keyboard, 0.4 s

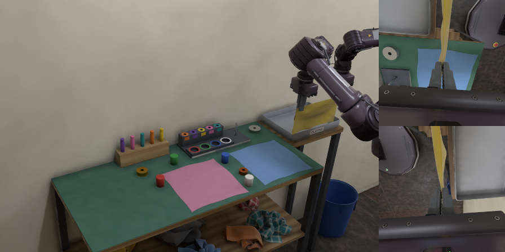R 675 834 1798, 0 100 0, -51 0 86, 3. L 494 835 1690, 0 100 0, 51 0 -86, 2. Base. Camera 1038, 2 49 87, 100 -4 0

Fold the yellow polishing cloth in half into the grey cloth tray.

R> a1 x2 L> a1 x2 B 1 -7 0.0
